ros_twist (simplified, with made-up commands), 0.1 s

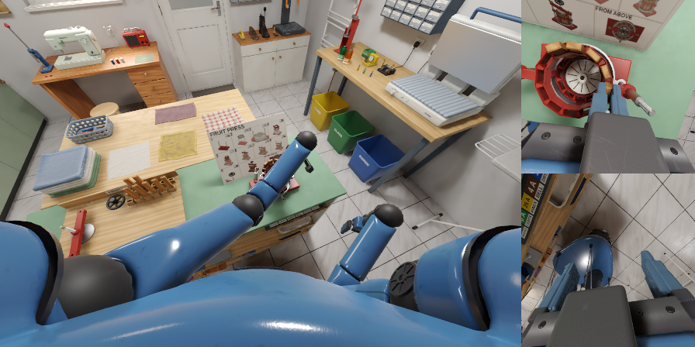R 300 -400 950, 0 0 -100, -34 -94 0, 94. L 612 -124 1044, 31 15 -94, 42 -91 -1, 9. Base. Camera 101 0 1704, 56 1 -83, 1 -100 0

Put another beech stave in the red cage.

right_twist: {linear: {x: 0.000, y: 0.000, z: 0.000}, angular: {x: 0.00, y: 0.00, z: 0.00}}
right_gripper: {position: 0.094}
left_twist: {linear: {x: 0.002, y: 0.008, z: -0.058}, angular: {x: 0.00, y: 0.00, z: 0.00}}
left_gripper: {position: 0.000}
cmd_vel: {linear: {x: 0.000, y: 0.000}, angular: {z: 0.00}}
